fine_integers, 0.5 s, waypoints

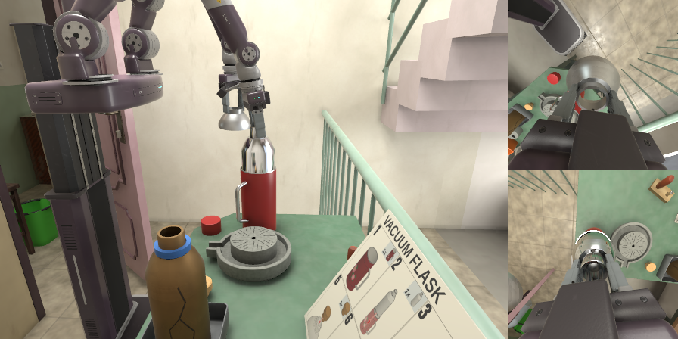R 489 -73 330, 13 4 -99, 26 -97 0, 46. L 391 157 366, -1 0 -100, 76 65 -1, 57. Base. Camera 520 -1014 539, -5 94 -33, 100 4 -2
48864,-7294,32970,-30877,-4050,-2096,4571,39147,15725,36644,-13114,-28422,17,5692,0,0,0

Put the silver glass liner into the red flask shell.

48585,-7386,26624,-30851,-4049,-2159,3983,39106,15737,36671,-13114,-28425,20,4704,-4,-1,0
